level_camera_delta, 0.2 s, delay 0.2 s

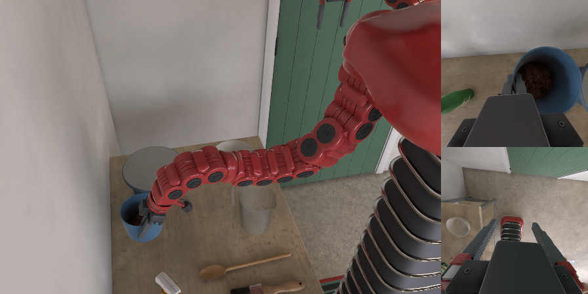R 406 735 1418, 0 100 0, 98 0 21, 80. L -234 1008 693, -45 89 -3, -21 -7 98, 7. Camera 2047, 0 69 72, 100 0 0

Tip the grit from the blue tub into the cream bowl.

R500500500500500500500 L549466585500512500493
